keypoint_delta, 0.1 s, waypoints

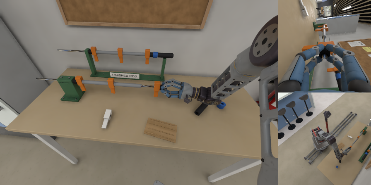R 136 426 482, -96 1 27, 1 -100 9, 3, tips 19 -8 145, 18 11 145, -18 12 145, -18 -12 146. Base. Head 30 44. Camera 561, 0 69 72, 100 0 0

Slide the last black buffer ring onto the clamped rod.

R501500501500496498500505497t499504498i500493497m500493497r500508497 B500500500 E495500
